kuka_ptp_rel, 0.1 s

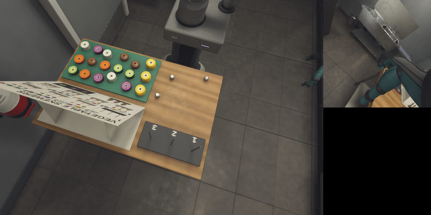R joints 70 -52 98 73 28 65 42, 354 433 250, 0 0 -100, 100 0 0, 81, tips 13 -10 103, 18 89 104, 3 90 105. Torso joints 538. Base. Camera 771 81 690, -33 -10 -94, -32 95 1

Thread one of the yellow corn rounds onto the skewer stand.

PTP_REL {A1 -0.08, A2 -0.09, A3 0.05, A4 0.18, A5 0.04, A6 -0.16, A7 0.05}
